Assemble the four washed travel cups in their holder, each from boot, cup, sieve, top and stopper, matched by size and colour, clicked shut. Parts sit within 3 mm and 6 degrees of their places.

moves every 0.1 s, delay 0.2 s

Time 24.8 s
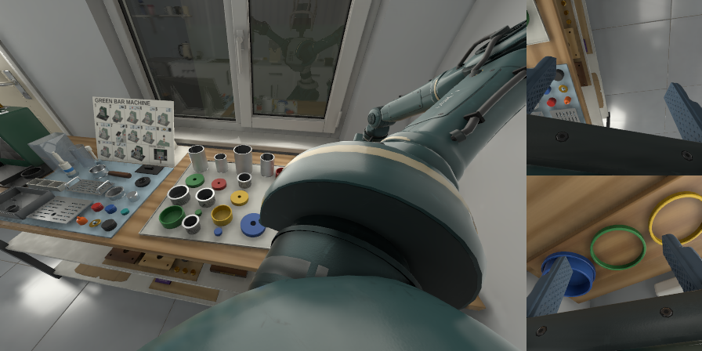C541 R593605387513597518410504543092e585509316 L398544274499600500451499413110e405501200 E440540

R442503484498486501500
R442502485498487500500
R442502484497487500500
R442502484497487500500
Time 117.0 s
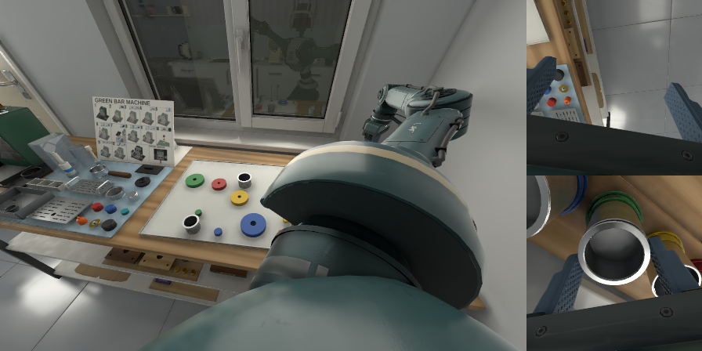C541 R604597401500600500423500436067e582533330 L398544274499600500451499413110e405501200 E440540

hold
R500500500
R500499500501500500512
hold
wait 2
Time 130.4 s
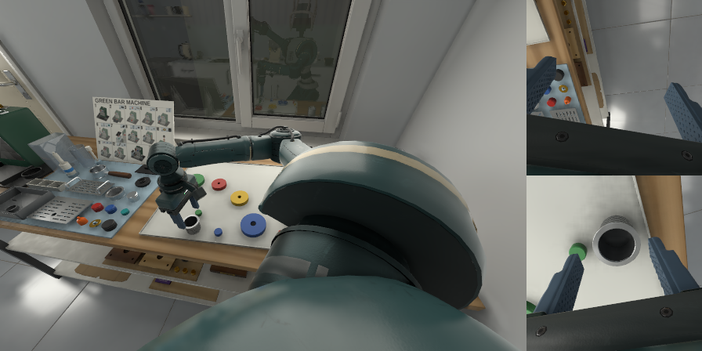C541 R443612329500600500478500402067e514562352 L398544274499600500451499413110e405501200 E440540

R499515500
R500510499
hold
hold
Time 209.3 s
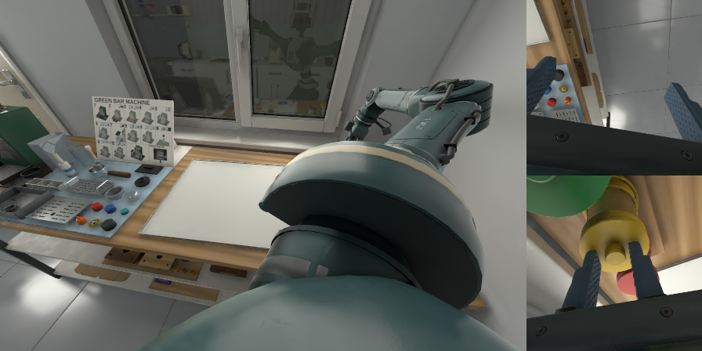C542 R581598404475597509465500406030e584528326 L398544274499600500451499413110e405501200 E440540

R498492499500499500500e500494500
R494485497500497500500e500489498
R481484491500491501503
R468489484499486501500
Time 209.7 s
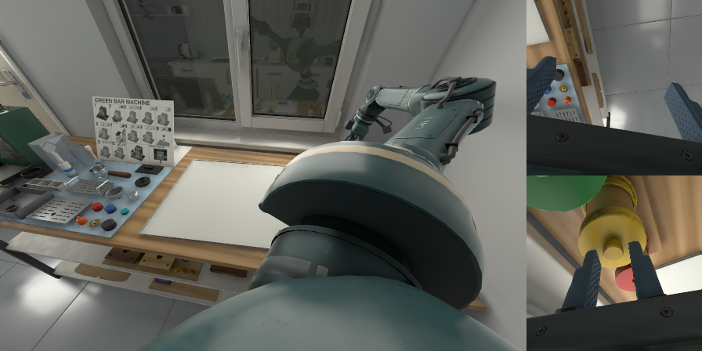C541 R580595404476597509467500406030e584526326 L398544274499600500451499413110e405501200 E440540

R459497480499482501500
R457504478499481502500
R457509475499481502500
R459511473499481502500
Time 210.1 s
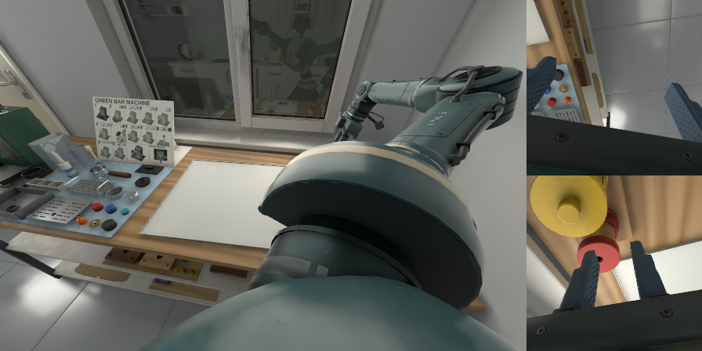C541 R567593397473596503486499401033e586523323 L398544274499600500451499413110e405501200 E440540

R459511471499480502500
R461511469499480502500
R463511467499481502500
R465511464499481502500
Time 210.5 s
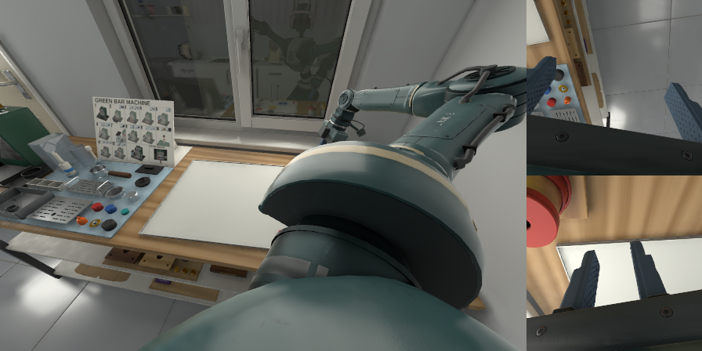C541 R548597383471596493518498402033e588523320 L398544274499600500451499413110e405501200 E440540

R466511463499480502500
R468511462499480502500
R469511461499480502500
R470511460499481502500
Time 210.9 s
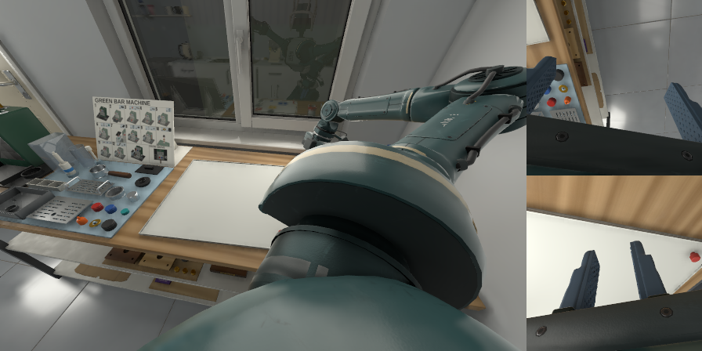C541 R535601370472595485541498409033e588523319 L398544274499600500451499413110e405501200 E440540

R473511458499481502500
R476511457499480502500
R479511455499480502500
R482511454499481502500
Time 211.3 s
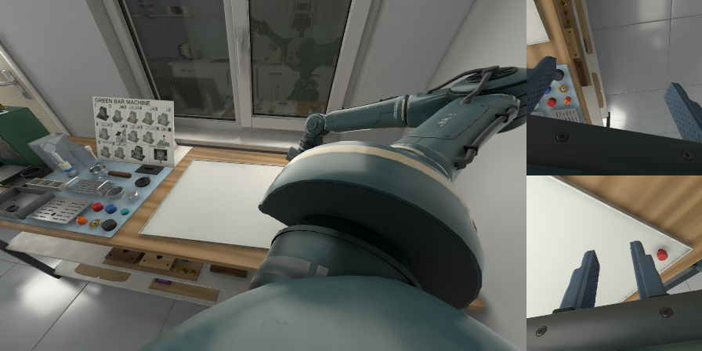C541 R524606353475594476565498424033e588523320 L398544274499600500451499413110e405501200 E440540

R486513453499481502500
R488516456499482502500
R492518467499487501500
R496517482500492500500
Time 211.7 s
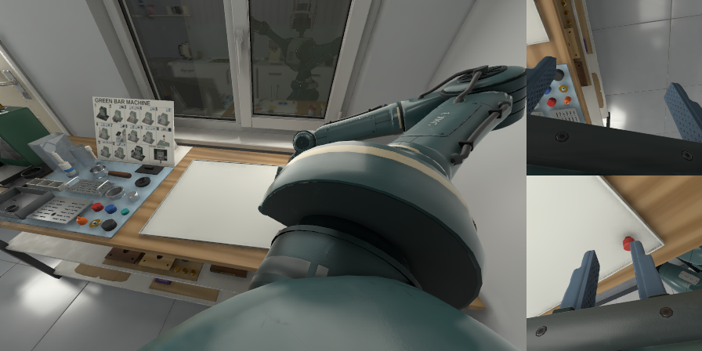C541 R517612331481593468585500448033e586523322 L398544274499600500451499413110e405501200 E440540

R498511493
hold
R500500500
hold
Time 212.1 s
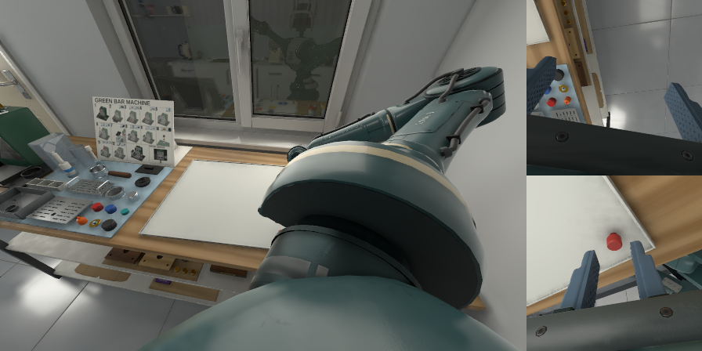C541 R516617326483593467589500454033e584524325 L398544274499600500451499413110e405501200 E440540

R500500499
R498503496
R496507493
R494511491
R495514492
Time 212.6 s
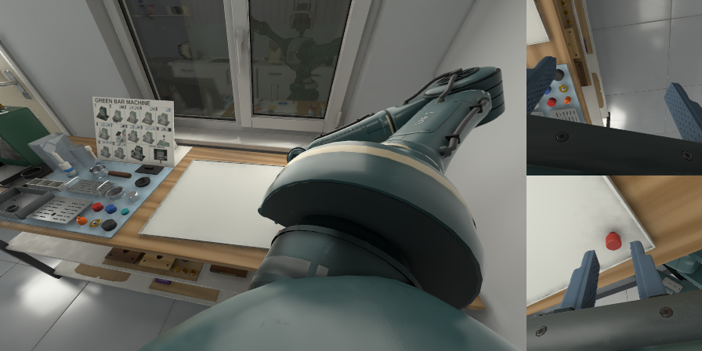C541 R515618325483593467589500454033e583524326 L398544274499600500451499413110e405501200 E440540

R497514495
R499512498
R500508500
hold
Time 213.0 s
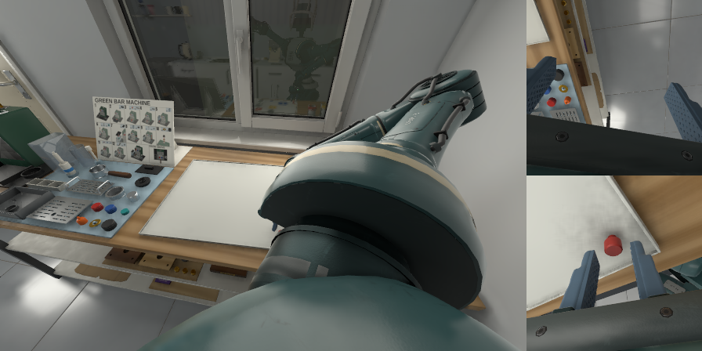C541 R513623323483593467589500454033e581526329 L398544274499600500451499413110e405501200 E440540

hold
R500499500500500500475
hold
R500500500
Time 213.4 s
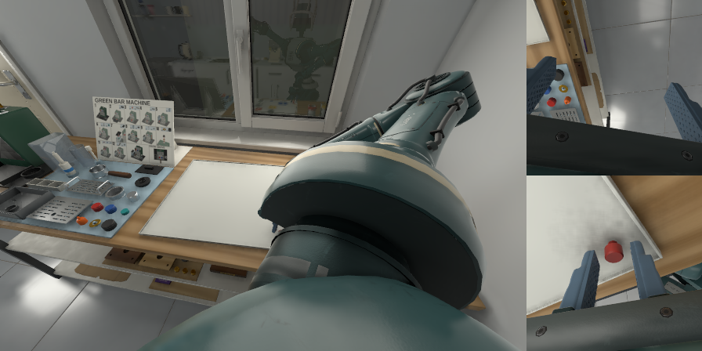C541 R513624323483593467589500454030e580526330 L398544274499600500451499413110e405501200 E440540

hold
hold
hold
R501499500
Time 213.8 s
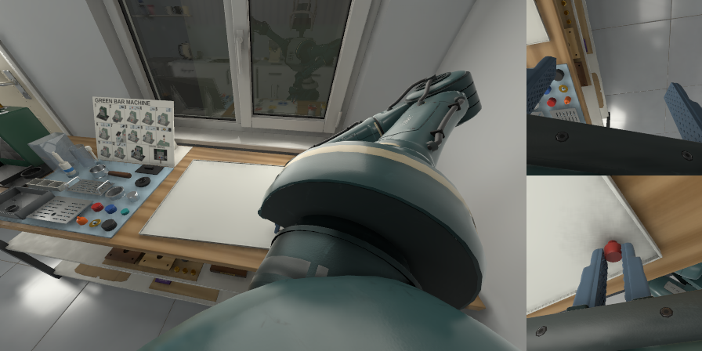C541 R513624323483593467589500454016e580526330 L398544274499600500451499413110e405501200 E440540

R501491502500501500500
R503482506500503501500
R510474519500508501500
R518471533500513500500e518490472
R524475543499517500500e516494474
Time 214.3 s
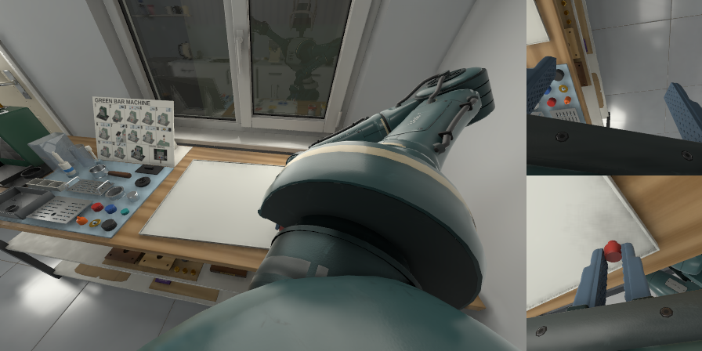C541 R515618326481593468586500449016e584523325 L398544274499600500451499413110e405501200 E440540

R526481547499519500500e512497481
R528484550500520500500
R528485551500521500500
R528486551500521500500
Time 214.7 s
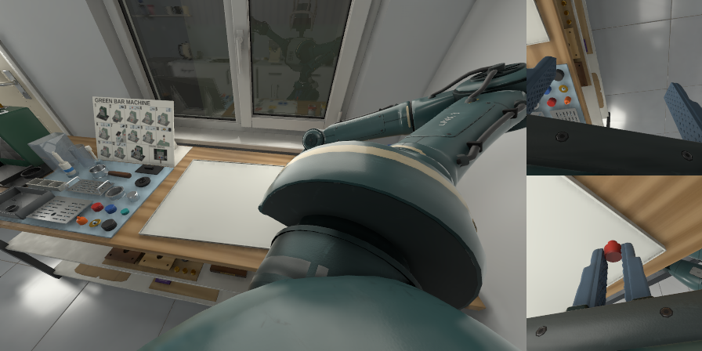C541 R524610342474593472573500431016e589522318 L398544274499600500451499413110e405501200 E440540

R528486550500520500500
R528486550501520499500
R528486550501520499500
R528486550500520500500
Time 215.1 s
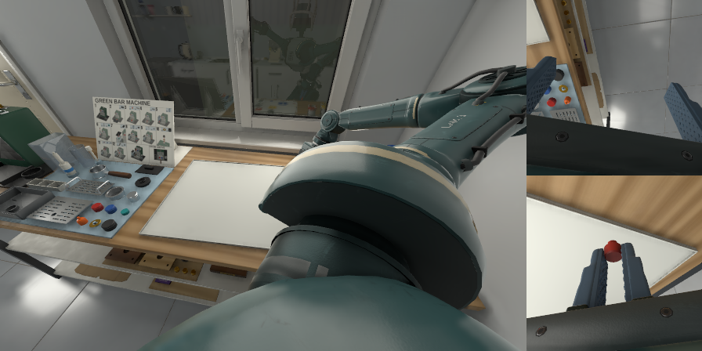C541 R537603366467593482546500411016e590522316 L398544274499600500451499413110e405501200 E440540

R528486551500521500500
R528486551500521500500
R528486549501520500500
R527489548501519500500
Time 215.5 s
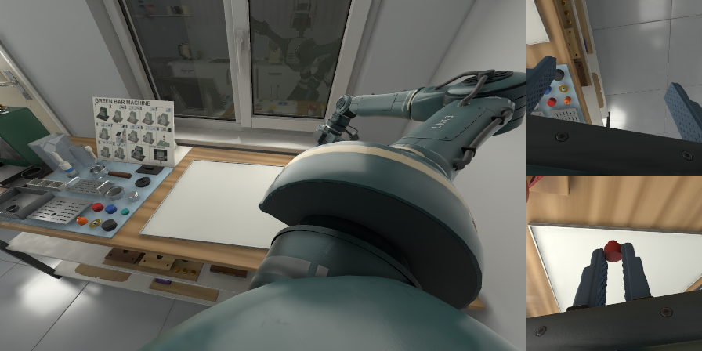C541 R547598385463593491522499402016e588524320 L398544274499600500451499413110e405501200 E440540

R526494545500518499500
R518503533500513499500
R510509519501508499500
R504508508
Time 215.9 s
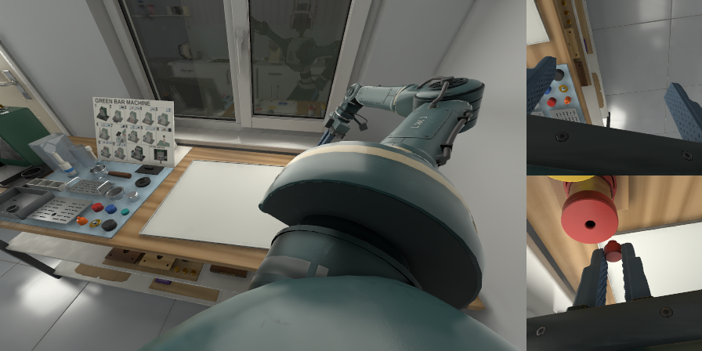C541 R558594405462593501494499400016e581529331 L398544274499600500451499413110e405501200 E440540

hold
hold
hold
R500505499
R500509499
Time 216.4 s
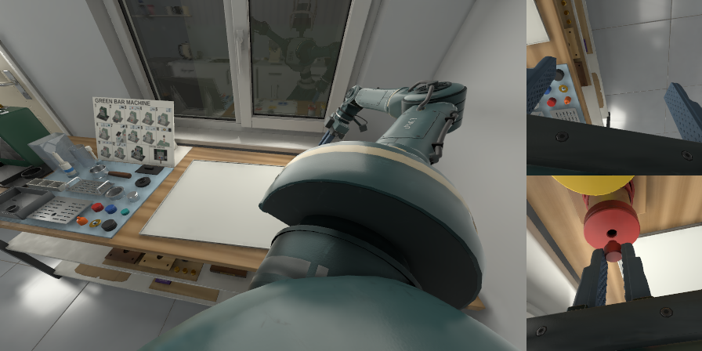C541 R559596408463593504491500400016e580530332 L398544274499600500451499413110e405501200 E440540

R499511500
R499510501
R499510500
R499509500
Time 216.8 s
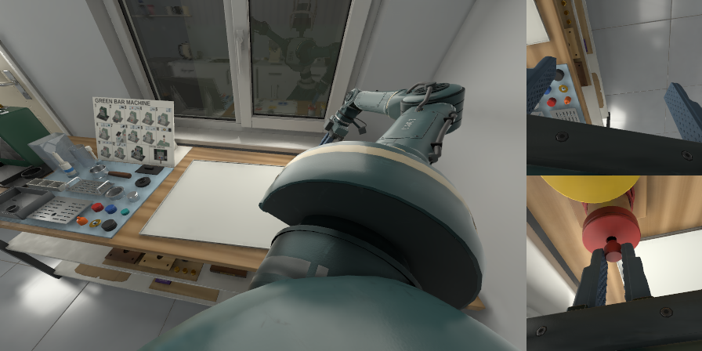C541 R559599407463593504491500400016e580531332 L398544274499600500451499413110e405501200 E440540

R499510500
R499511500
R499512500
hold
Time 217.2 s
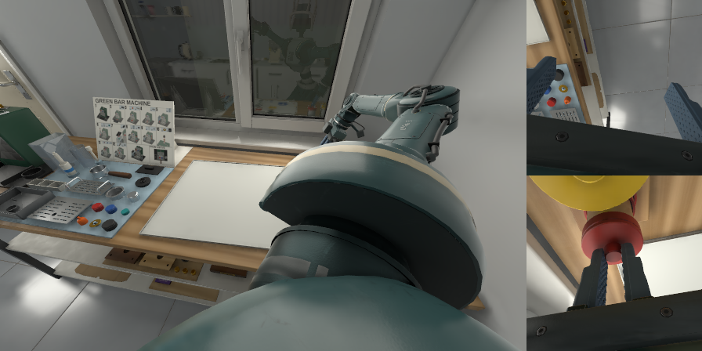C541 R559602408462592504491501400016e579532333 L398544274499600500451500413110e405501201 E440540

hold
R501505499
R502500499498500499512
R502499500
R501499500
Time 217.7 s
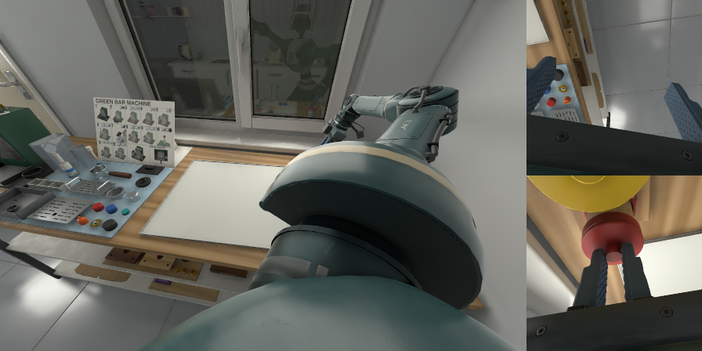C541 R559602408462592504491501400016e579532333 L398544274499600500451500413110e405501201 E440540

hold
R500498499
R501491499
R504481497500502500540
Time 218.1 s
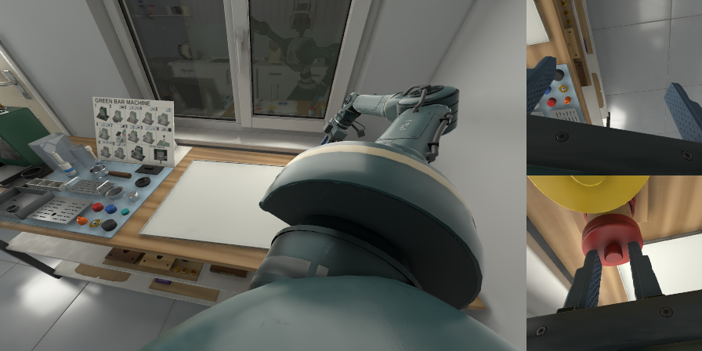C541 R559602407463593503491500400028e579532333 L398544274499600500451499413110e405501200 E440540

R513470491499507499540
R522462484498512497540
R529462478498516496540
R533466474498518496540e516472467
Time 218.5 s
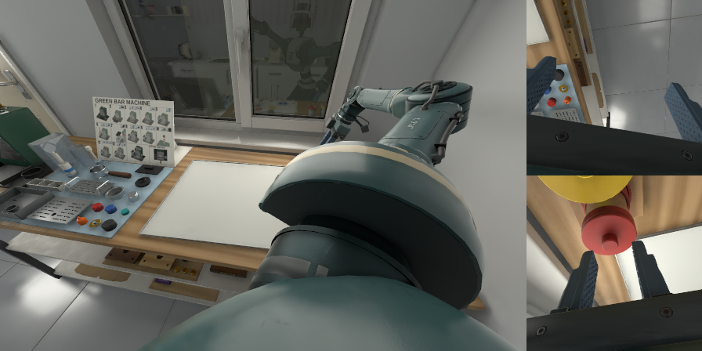C541 R563593405464593505484499401045e584526327 L398544274499600500451499413110e405501200 E440540

R535470473497519496540e512472467
R535471473497519496540e508473469
R535471473497519496533e506476470
R535470472497519496500e504477471
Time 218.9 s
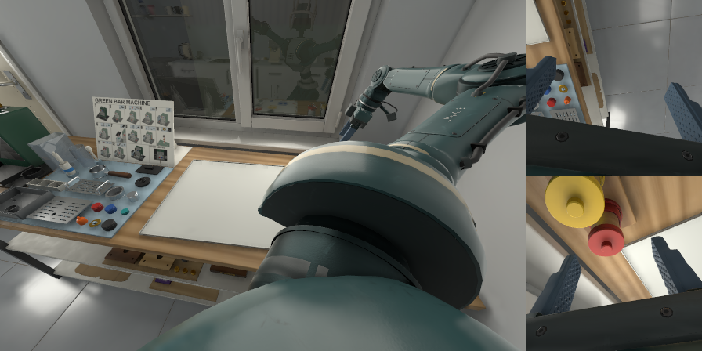C541 R575580396471595510462498407077e588517316 L398544274499600500451499413110e405501200 E440540

R535470472497519497500e501478473
R535471473497519496500
R536471472497519496500
R534472473497518496500
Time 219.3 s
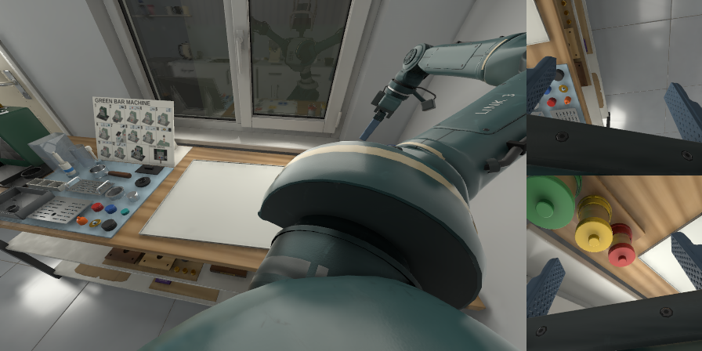C541 R589567385480597513438497421110e590507304 L398544274499600500451499413110e405501200 E440540

R531476475497516497500e512512479
R528482479497515497500e522536483
R523493484498512498500e520538489
R514504490498508498500e511526494
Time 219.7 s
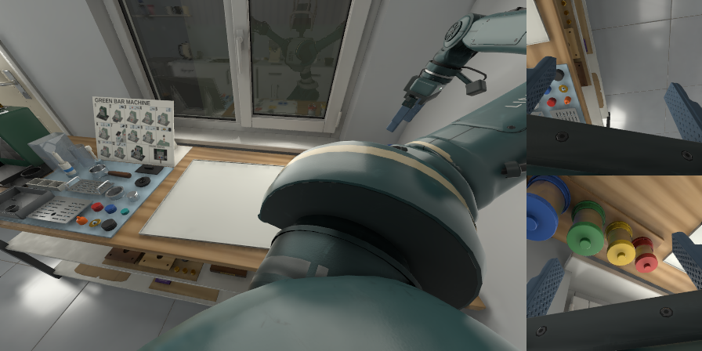C541 R605555373489599513419499442110e594509292 L398544274499600500451499413110e405501201 E440540

R506507495e506516497
hold
R500501500500500500500
hold
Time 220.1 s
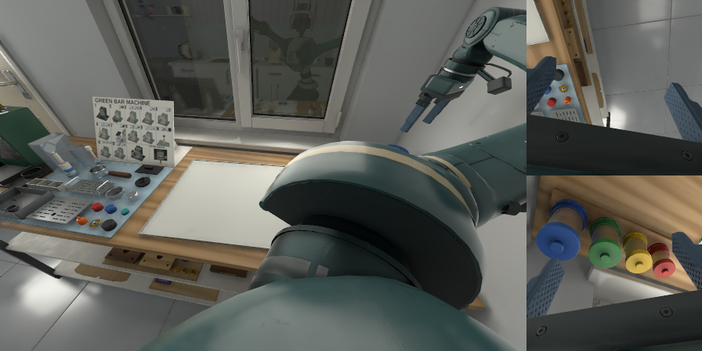C541 R610555369493599512413500450110e597516290 L398544274499600500451499413110e405501200 E440540

hold
hold
hold
hold
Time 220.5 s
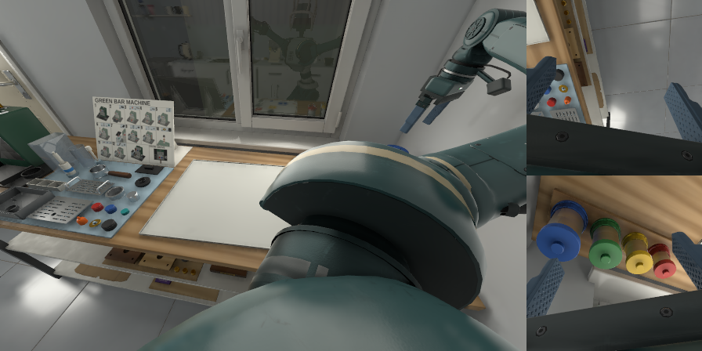C541 R610555369493599512413500450110e597516291 L398544274499600500451499413110e405501200 E440540

hold
hold
hold
hold
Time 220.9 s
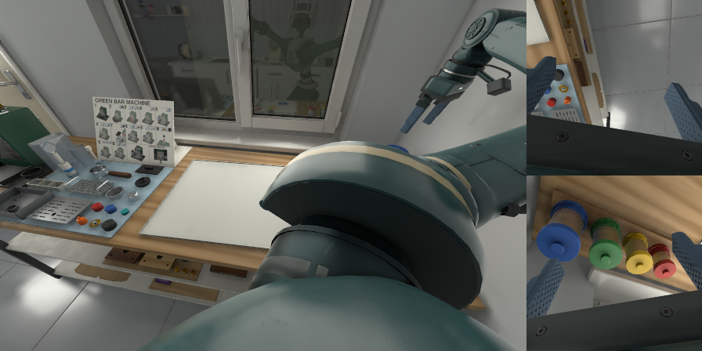C541 R610555369493599512413500450110e597516291 L398544274499600500451499413110e405501200 E440540

hold
hold
hold
hold
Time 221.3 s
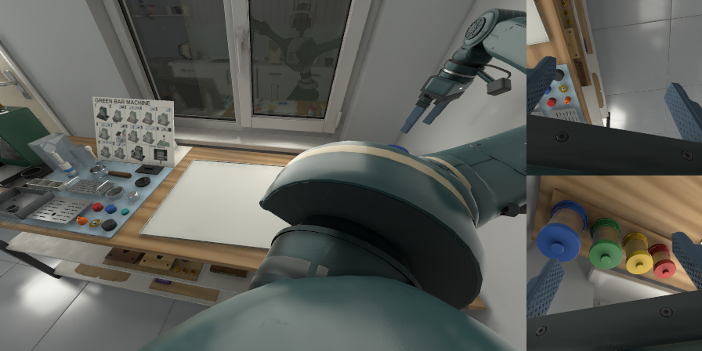C541 R610555369493599512413500450110e597516291 L398544274499600500451499413110e405501200 E440540

done
